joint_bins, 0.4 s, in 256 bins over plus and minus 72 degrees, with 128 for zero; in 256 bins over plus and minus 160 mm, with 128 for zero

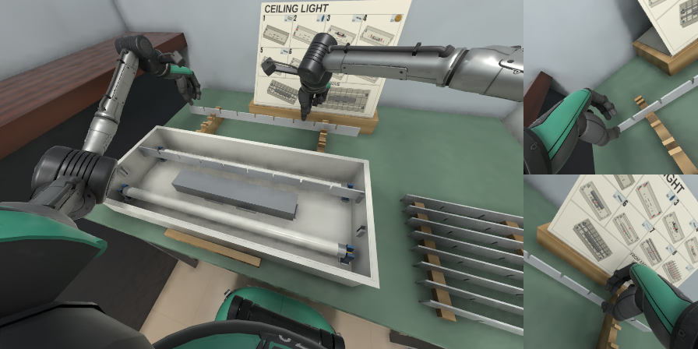R joints 110 5 -105 67 66 -63 72, 660 64 105, 7 0 -100, 100 1 7, 20, tips 15 29 125, 24 64 125, 6 64 125, -10 40 66, -22 39 60. L joints 60 46 -14 68 49 -74 -7, 658 469 108, 6 0 -100, -100 1 -6, 20, tips 15 -29 125, 24 -64 125, 6 -64 125, -10 -40 66, -22 -39 60. Torso joints 200. Base. Head 18 42. Camera 155 26 421, 58 23 -78, 30 -95 -6

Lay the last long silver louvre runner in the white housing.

124 128 126 128 124 130 131 54 128 128 128 128 128 128 128 128 128 128 128 128 128 128 128 122 128 129 128 128 133 127 53 128 128 128 128 128 128 128 128 128 128 128 128 128 128 128 128 128 128 128 128 128
